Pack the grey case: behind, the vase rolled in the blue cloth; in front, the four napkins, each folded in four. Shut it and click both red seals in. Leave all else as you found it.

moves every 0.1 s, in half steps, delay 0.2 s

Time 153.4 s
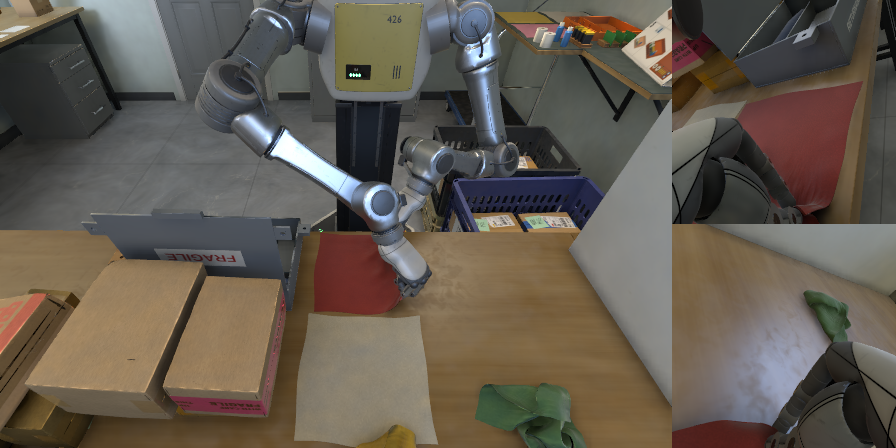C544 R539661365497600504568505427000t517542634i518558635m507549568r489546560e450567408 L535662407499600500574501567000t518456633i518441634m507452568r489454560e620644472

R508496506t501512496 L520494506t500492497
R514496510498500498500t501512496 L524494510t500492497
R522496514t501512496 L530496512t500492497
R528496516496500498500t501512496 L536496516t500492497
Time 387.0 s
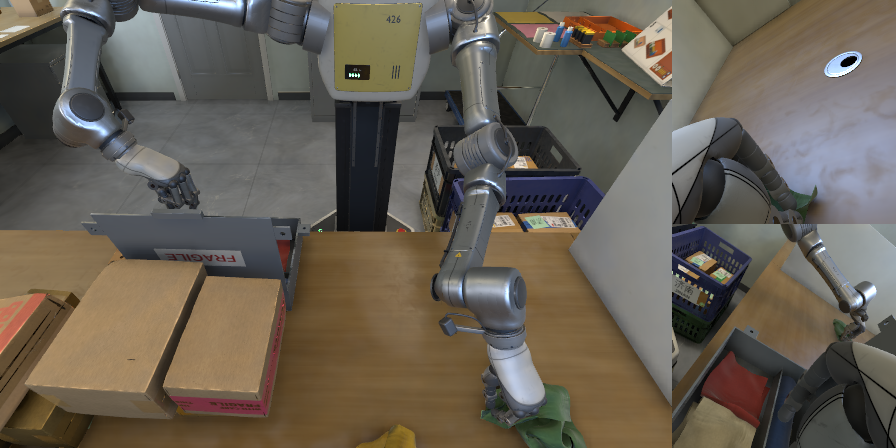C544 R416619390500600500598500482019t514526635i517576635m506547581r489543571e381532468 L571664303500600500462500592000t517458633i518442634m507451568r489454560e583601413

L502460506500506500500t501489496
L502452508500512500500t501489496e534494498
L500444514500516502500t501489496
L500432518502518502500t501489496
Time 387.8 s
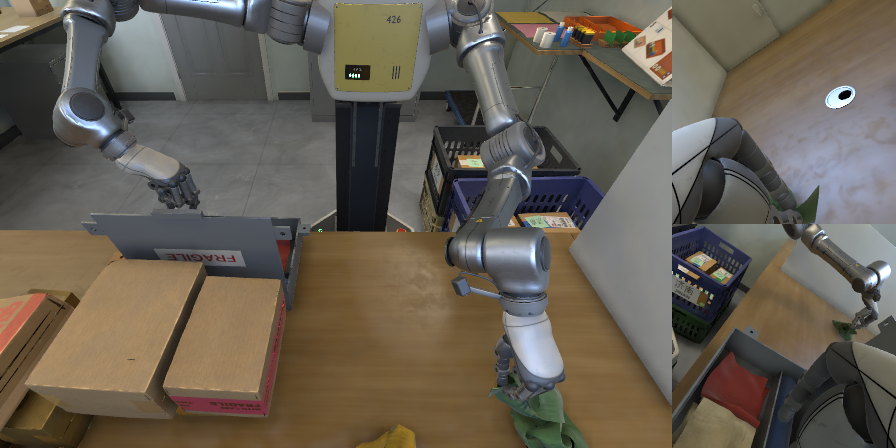C544 R416619390500600500598500482019t514526635i517576635m506547581r489543571e381532468 L570641307501600500477500597000t517458633i518442634m507451568r489454560e600601415

L498432526502520502500t501489496
L498438526502522500500t501489496e530478498
L498444526500526500500t501489496
L498446526500528500500t501489496
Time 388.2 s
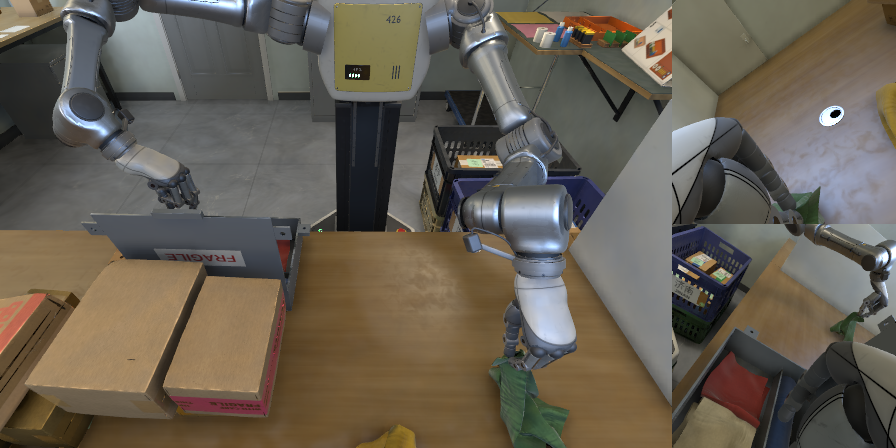C544 R416619390500600500598500482019t514526635i517576635m506547581r489543571e381532468 L570627312500600500491500600000t517458633i518442634m507451568r489454560e608598415

L498450528502528502500t501489496
L496450530502528502500t501489496
L498452532502530500500t501489496
L496454532500530500500t501489496
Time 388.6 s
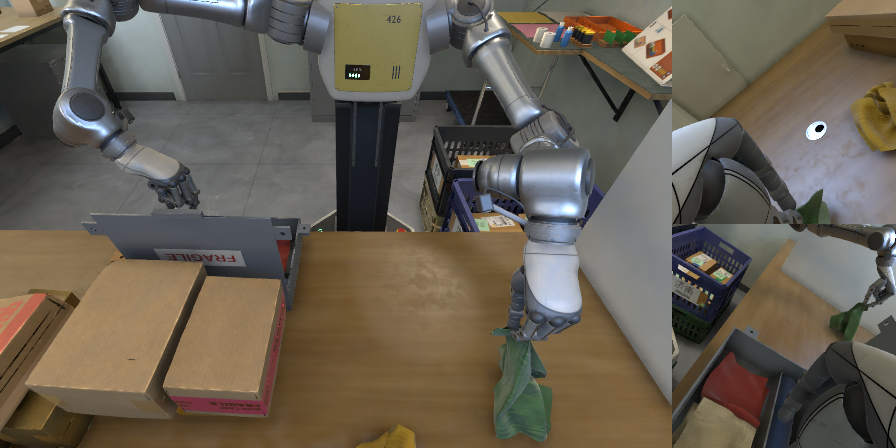C544 R416619390500600500598500482019t514526635i517576635m506547581r489543571e381532468 L569616318500600500512500599000t517458633i518442634m507451568r489454560e615595416

L496454534500528502500t501489496
L496456536502528502500t501489496
L496458536502530502500t501489496
L496458534502530500500t501489496
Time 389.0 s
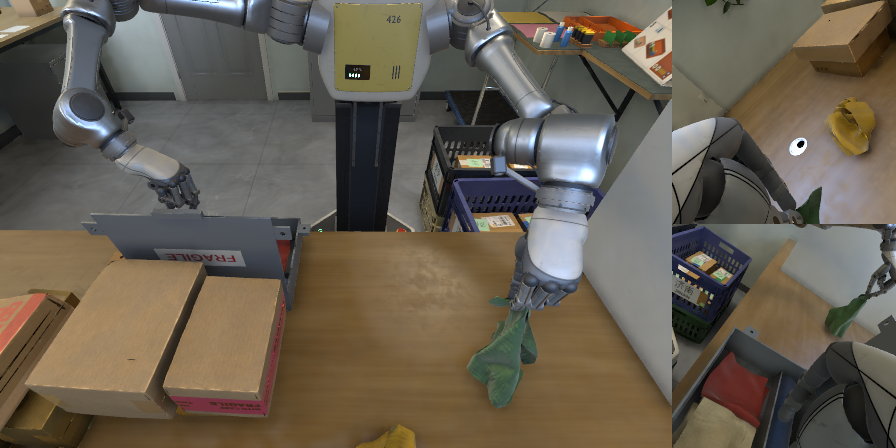C544 R416619390500600500598500482019t514526635i517576635m506547581r489543571e381532468 L568607325500600500533500594000t517458633i518442634m507451568r489454560e621592417

L498460536502528500500t501489496
L496462536500528502500t501489496
L496464536500528502500t501489496
L498466538502528500500t501489496
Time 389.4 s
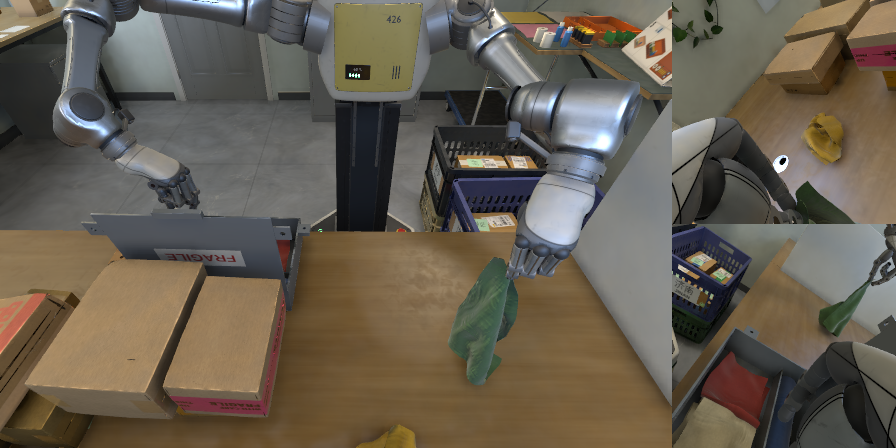C544 R416619390500600500598500482019t514526635i517576635m506547581r489543571e381532468 L567598332501600500553500585000t517458633i518442634m507451568r489454560e625589417

L498468536502530500500t501489496
L496470536502530502500t501489496
L498470534502528502500t501489496
L498472534500528500500t501489496
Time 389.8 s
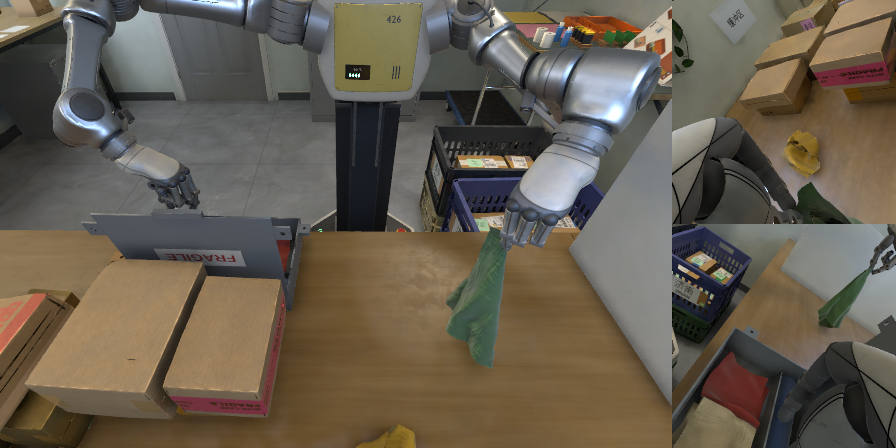C544 R416619390500600500598500482019t514526635i517576635m506547581r489543571e381532468 L565591340501600500570500571000t517458633i518442634m507451568r489454560e628585418

L498472534500528500500t501489496
L498474534502528502500t501489496
L498474534502530502500t501489496
L498476534502530500500t501489496
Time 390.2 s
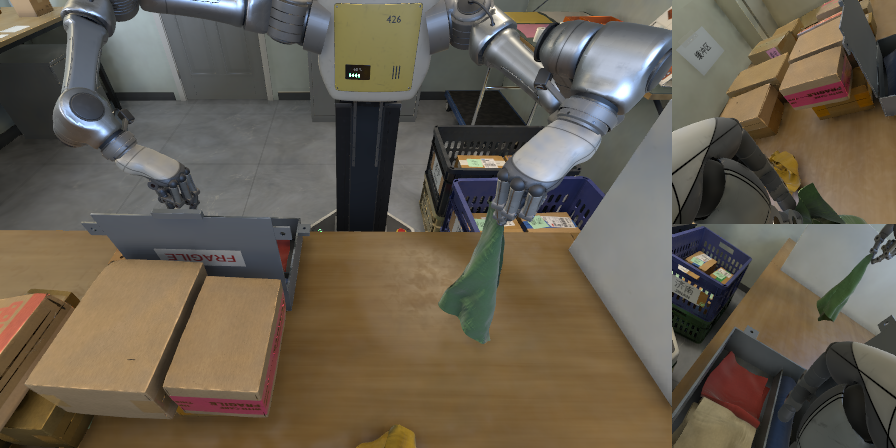C544 R416619390500600500598500482019t514526635i517576635m506547581r489543571e381532468 L564585348500600500585500553000t517458633i518442634m507451568r489454560e630582418

L498476534500528500500t501489496
L498476534500528500500t501489496
L500478534502528500500t501489496
L500480534502528500500t501489496
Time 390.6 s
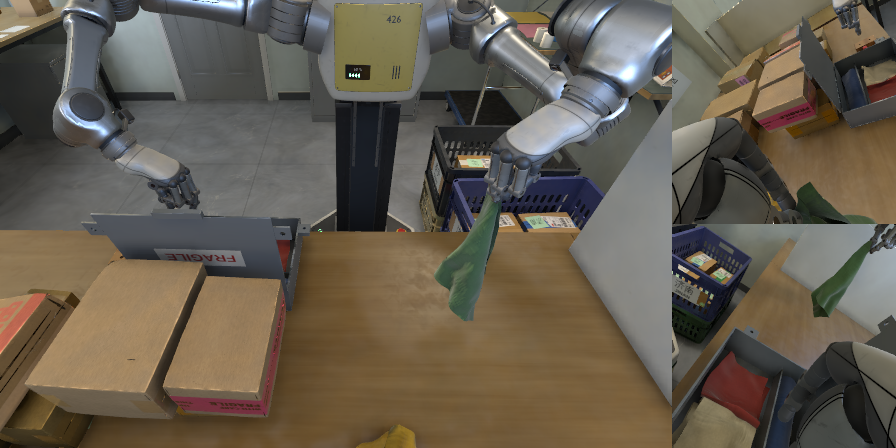C544 R416619390500600500598500482019t514526635i517576635m506547581r489543571e381532468 L564580355500600499594500533000t517458633i518442634m507451568r489454560e631580418

L498482534502528500500t501489496
L498482534502528500500t501489496e502480496
L498482534500530500500t501489496e512470500
L500484532500528502500t501489496e512470500
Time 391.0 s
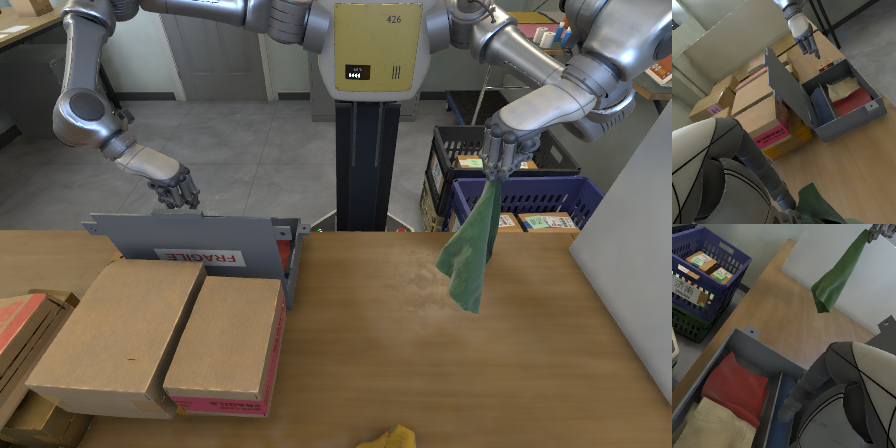C544 R416619390500600500598500482019t514526635i517576635m506547581r489543571e381532468 L563577361501600500599499515000t517458633i518442634m507451568r489454560e631577417

L500488528502524502500t501489496e502484498
L500490522502518500500t501489496e494490494
L500492516500512500500t501489496e500490498
L502496512500508500500t501489496e504488500
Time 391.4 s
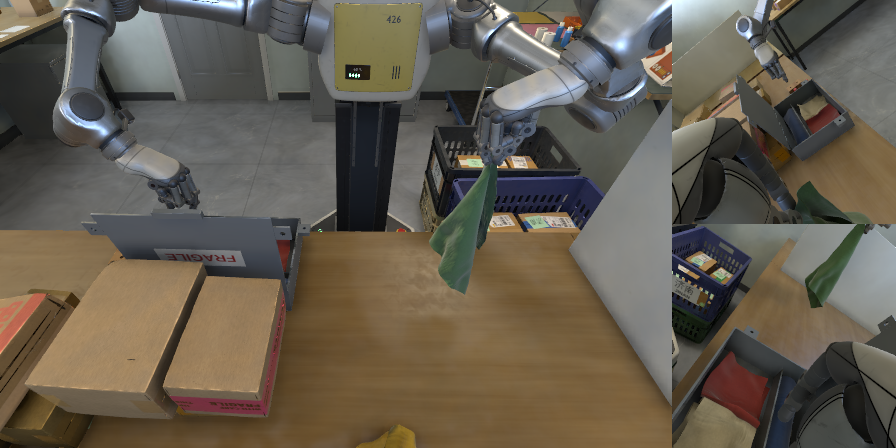C544 R416619390500600500598500482019t514526635i517576635m506547581r489543571e381532468 L562574367500600500600500495000t517458633i518442634m507451568r489454560e633572417

Lt501489496
Lt501489496
L502498502t501489496
Lt501489496
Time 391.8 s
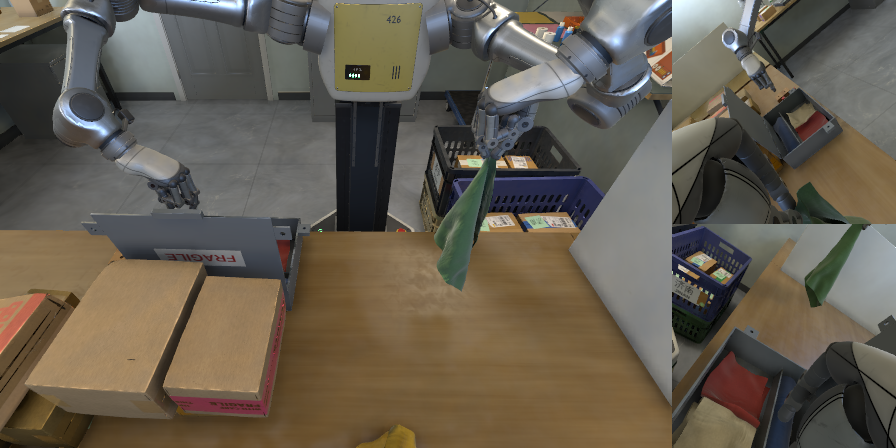C544 R416619390500600500598500482019t514526635i517576635m506547581r489543571e381532468 L562573369501600500600499490000t517458633i518442634m507451568r489454560e634571418

Lt501489496
Lt501489496
Lt501489496
Lt501489496
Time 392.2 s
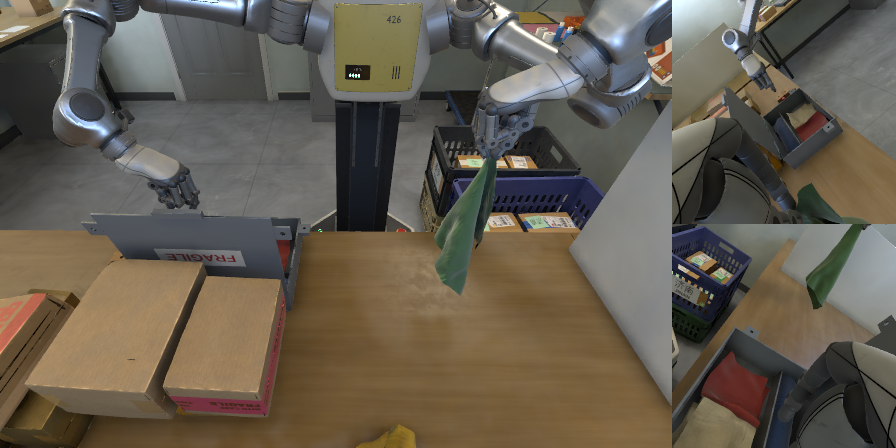C544 R416619390500600500598500482019t514526635i517576635m506547581r489543571e381532468 L562573369500600500600500491000t517458633i518442634m507451568r489454560e634571417

Lt501489496
Lt501489496
Lt501489496
Lt501489496
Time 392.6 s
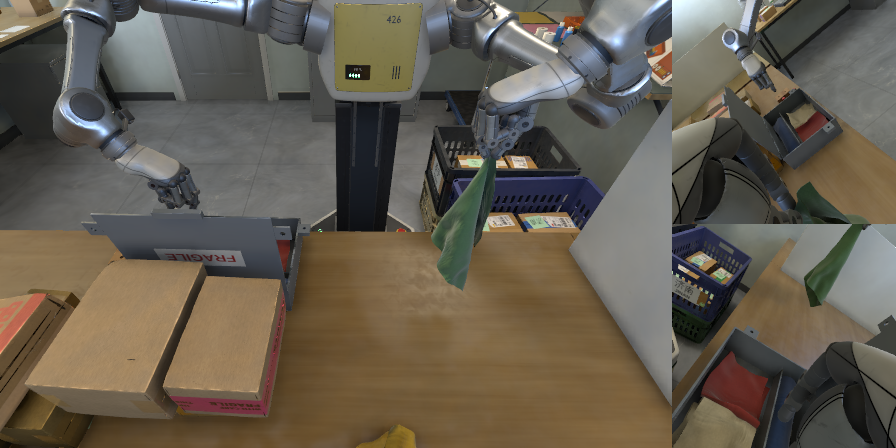C544 R416619390500600500598500482019t514526635i517576635m506547581r489543571e381532468 L562573369500600500600500491000t517458633i518442634m507451568r489454560e634571417

Lt501489496
Lt501489496
Lt501489496
Lt501489496
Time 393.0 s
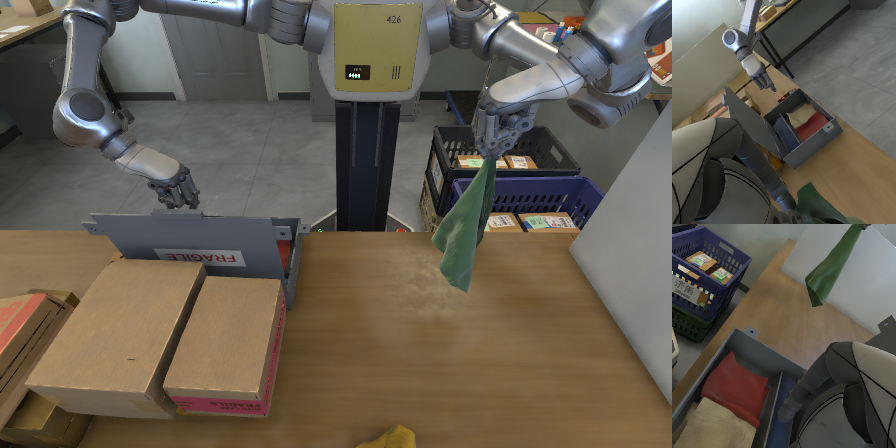C544 R416619390500600500598500482019t514526635i517576635m506547581r489543571e381532468 L562573369500600500600500491000t517458633i518442634m507451568r489454560e634571417

Lt501489496
Lt501489496
Lt501489496
Lt501489496
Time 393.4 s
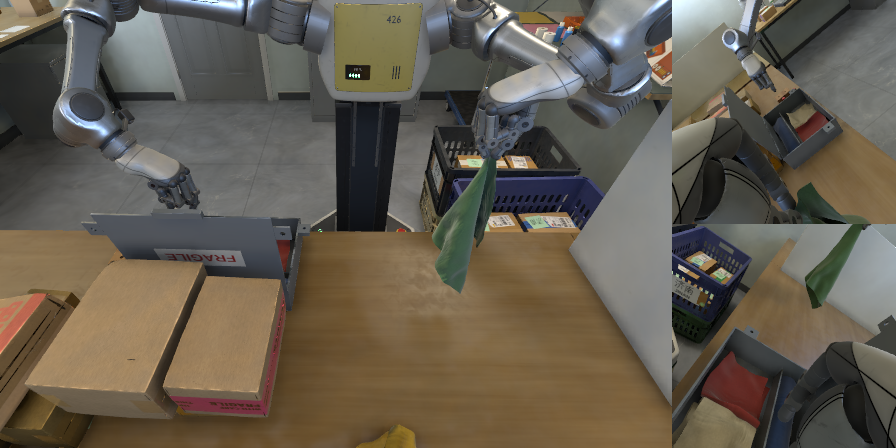C544 R416619390500600500598500482019t514526635i517576635m506547581r489543571e381532468 L562573369500600500600500491000t517458633i518442634m507451568r489454560e634571417

Lt501489496
Lt501489496
Lt501489496
Lt501489496
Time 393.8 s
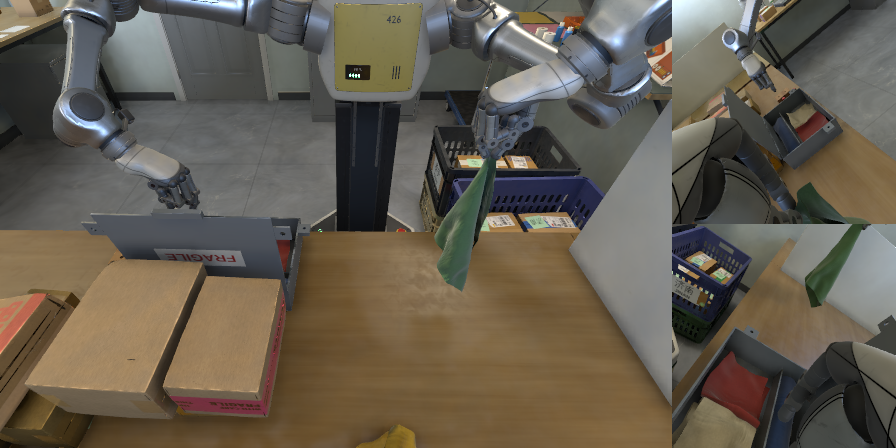C544 R416619390500600500598500482019t514526635i517576635m506547581r489543571e381532468 L562573369500600500600500491000t517458633i518442634m507451568r489454560e634571417

Lt501489496
Lt501489496
Lt501489496
Lt501489496
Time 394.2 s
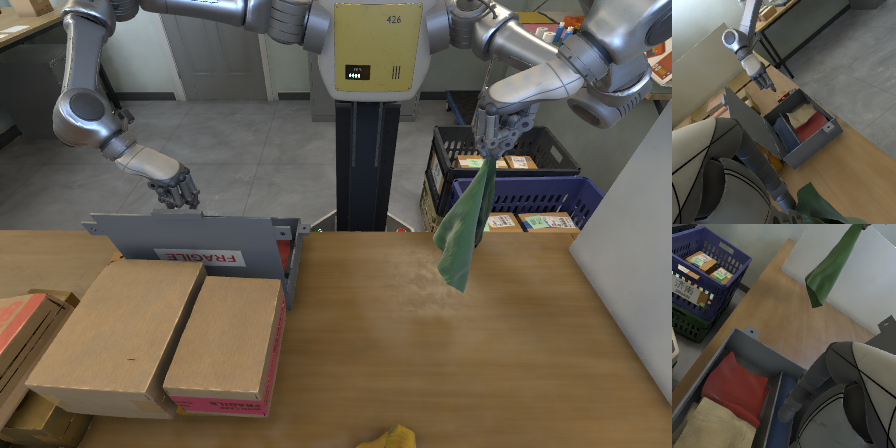C544 R416619390500600500598500482019t514526635i517576635m506547581r489543571e381532468 L562573369500600500600500491000t517458633i518442634m507451568r489454560e634571417

Lt501489496
Lt501489496
Lt501489496
Lt501489496
Lt501489496
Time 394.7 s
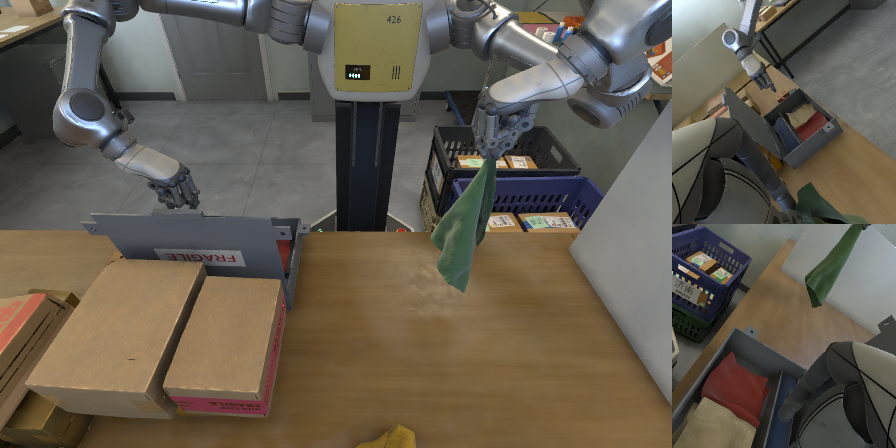C544 R416619390500600500598500482019t514526635i517576635m506547581r489543571e381532468 L562573369500600500600500491000t517458633i518442634m507451568r489454560e634571417

Lt501489496
Lt501489496
Lt501489496
Lt501489496
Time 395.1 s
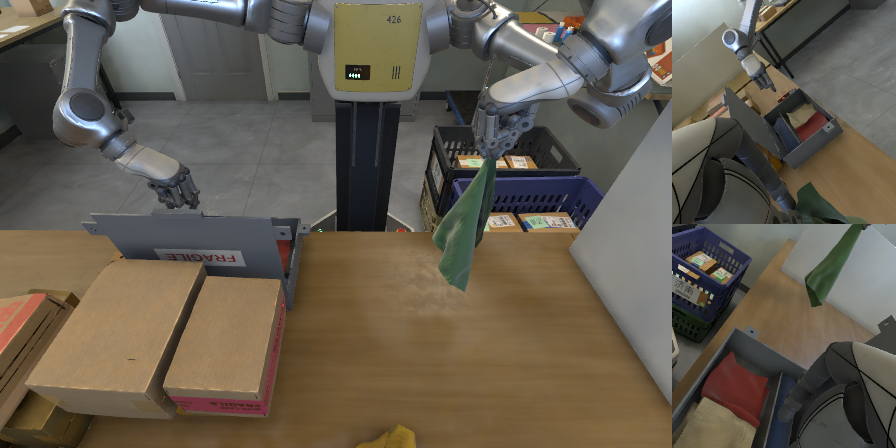C544 R416619390500600500598500482019t514526635i517576635m506547581r489543571e381532468 L562573369500600500600500491000t517458633i518442634m507451568r489454560e634571417

Lt501489496
Lt501489496
Lt501489496
Lt501489496
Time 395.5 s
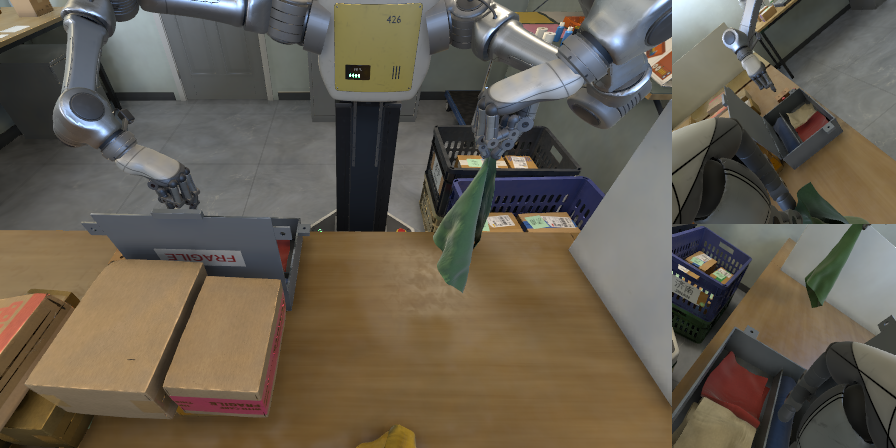C544 R416619390500600500598500482019t514526635i517576635m506547581r489543571e381532468 L562573369500600500600500491000t517458633i518442634m507451568r489454560e634571417

Lt501489496
Lt501489496
Lt501489496
Lt501489496
L500496502500496500500t501489496
L498494504500492500500t501489496
L494492504500486500500t501489496
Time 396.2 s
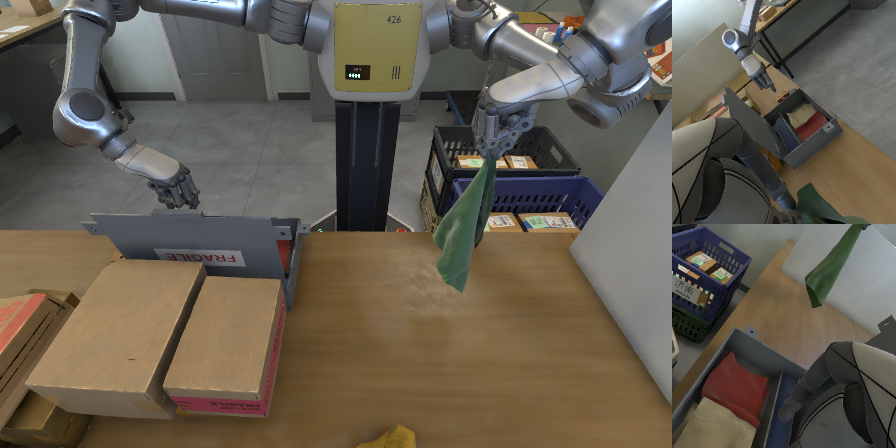C544 R416619390500600500598500482019t514526635i517576635m506547581r489543571e381532468 L562573369500600500600500491000t517458633i518442634m507451568r489454560e634571417

L492492504500482502500t501489496
L492490504500478502500t501489496
L490488504500476500500t501489496
L490488504500474500500t501489496
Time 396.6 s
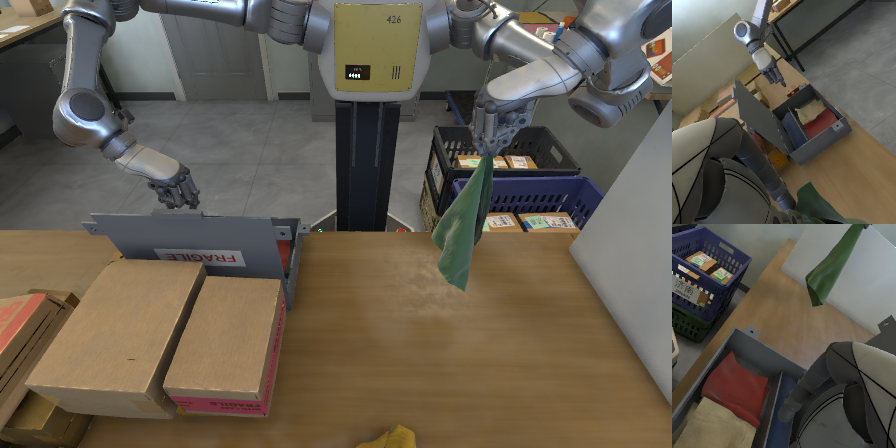C544 R416619390500600500598500482019t514526635i517576635m506547581r489543571e381532468 L560572369500600500600500502000t517458633i518442634m507451568r489454560e635570418

L492488502498474500500t501489496
L494488502498474500500t501489496
L496488504500474502500t501489496
L498490504500474502500t501489496
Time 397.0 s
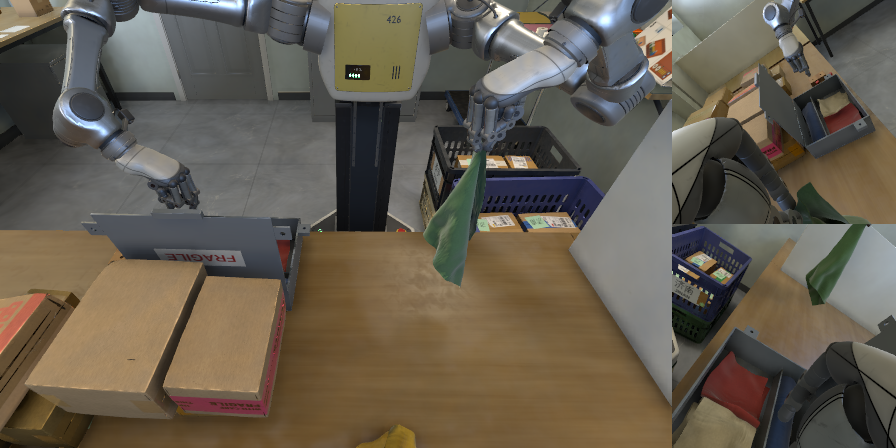C544 R416619390500600500598500482019t514526635i517576635m506547581r489543571e381532468 L558569369501600500598499522000t517458633i518442634m507451568r489454560e636569419

L502490502500474500500t501489496
L502490502500474500500t501489496
L502490504498474500500t501489496
L502490504498474500500t501489496
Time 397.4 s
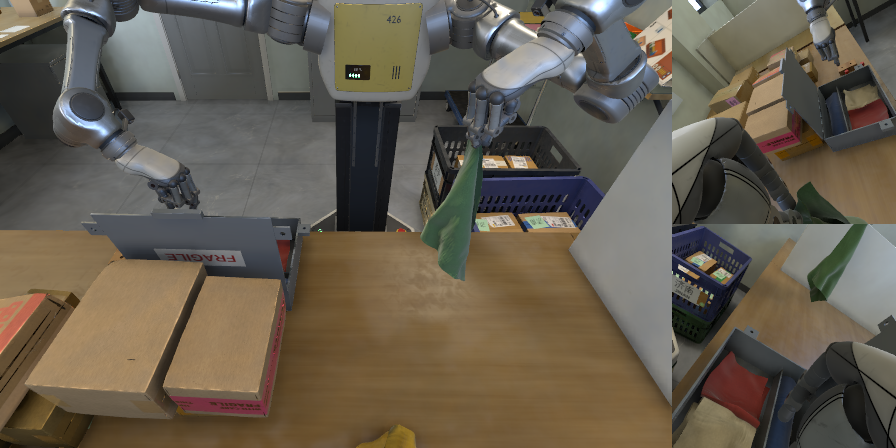C544 R416619390500600500598500482019t514526635i517576635m506547581r489543571e381532468 L557567369500600501591500540000t517458633i518442634m507451568r489454560e638568419

L502490502500474500500t501489496
L502490502500476500500t501489496
L504490502500476500500t501489496
L504492504500474500500t501489496
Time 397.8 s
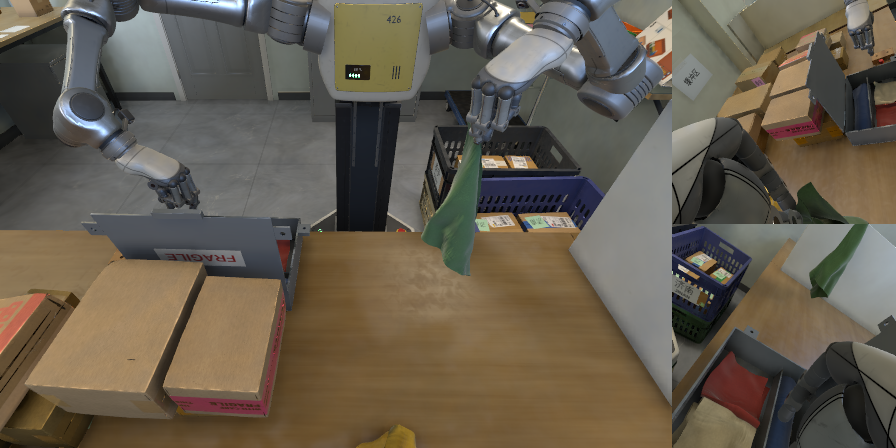C544 R416619390500600500598500482019t514526635i517576635m506547581r489543571e381532468 L557565369500600500580500559000t517458633i518442634m507451568r489454560e639566420

L502492504500474500500t501489496
L502492502500474500500t501489496
L502490502498474500500t501489496
L502490502498474500500t501489496
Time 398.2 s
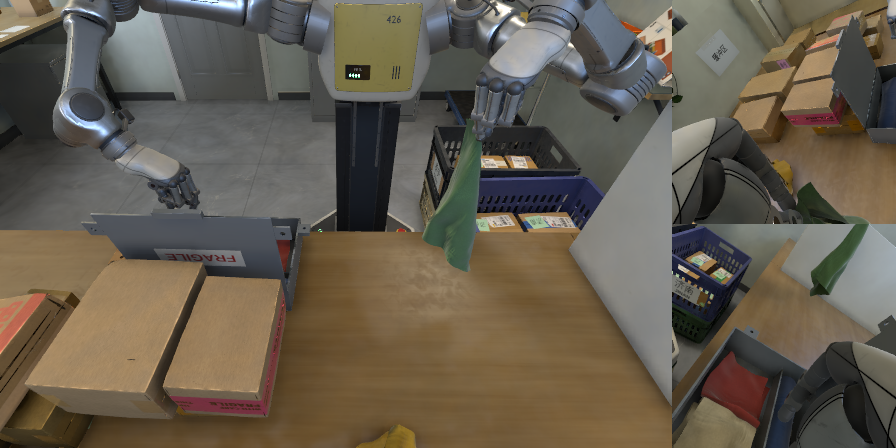C544 R416619390500600500598500482019t514526635i517576635m506547581r489543571e381532468 L557564369500600500569500572000t517458633i518442634m507451568r489454560e639565420

L502492504500474500500t501489496
L502494504500474500500t501489496
L502492502500474500500t501489496
L502492502500476500500t501489496
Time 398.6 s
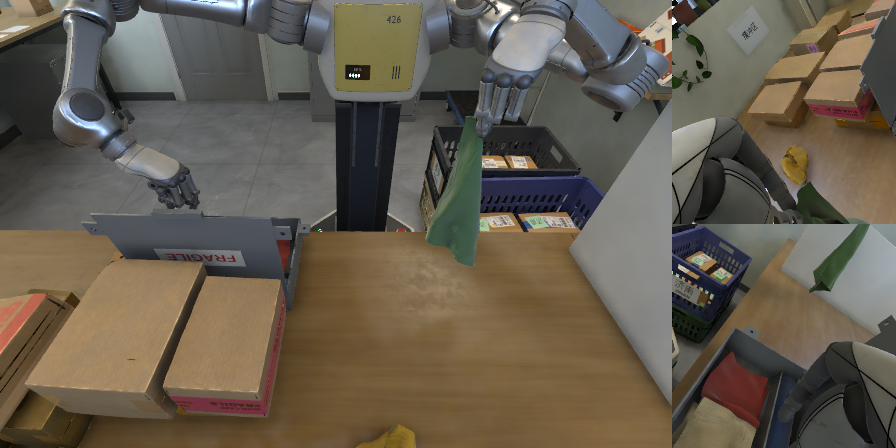C544 R416619390500600500598500482019t514526635i517576635m506547581r489543571e381532468 L557562369500600500553500585000t517458633i518442634m507451568r489454560e638562419

L502492502500476500500t501489496e496478496
L502494502500476500500t501489496e502470500
L502494504500480500500t501489496
L502496504500486500500t501489496e502480500
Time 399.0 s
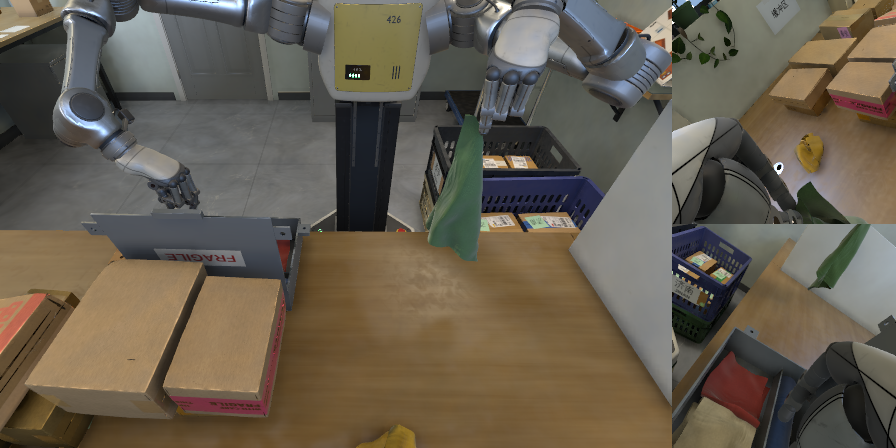C544 R416619390500600500598500482019t514526635i517576635m506547581r489543571e381532468 L557561369500600500537500593000t517458633i518442634m507451568r489454560e638558418

L504496502500490500500t501489496
L504496502500494500500t501489496e504486502
Re500508496 Lt501489496e500494500
Lt501489496
